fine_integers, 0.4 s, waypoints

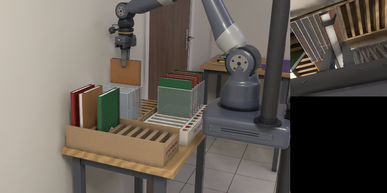R 570 -39 271, 1 0 -100, 0 -100 0, 17. Base. Camera -142 1338 564, 39 -88 -28, -91 -41 2
56986,-3946,27059,-31375,-18,-82,1687,0,0,0

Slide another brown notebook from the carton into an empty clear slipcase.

57014,-4005,20790,-31372,-19,-47,1237,3,8,4
